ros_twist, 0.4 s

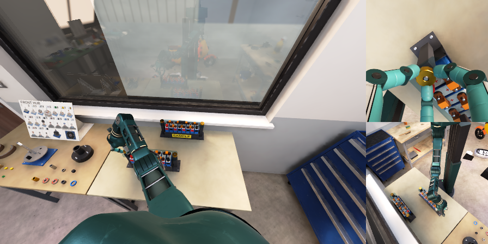R 223 551 1004, 0 0 -100, 80 -59 0, 23, tips 0 -21 151, 16 9 151, -17 10 151. Base. Head 34 46. Camera 97 46 1651, 57 39 -72, 56 -83 0

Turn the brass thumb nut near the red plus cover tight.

twist: {linear: {x: 0.000, y: -0.001, z: 0.001}, angular: {x: 0.00, y: -0.01, z: -0.77}}
gripper: {position: 0.007}
thumb: {thumb_x: 0.000, thumb_y: 0.022, thumb_z: -0.016}
index: {index_x: -0.023, index_y: -0.014, index_z: -0.024}
middle: {middle_x: 0.023, middle_y: -0.014, middle_z: -0.024}
cmd_vel: {linear: {x: 0.000, y: 0.000}, angular: {z: 0.000}}
head: {pan: 0.00, tilt: 0.00}
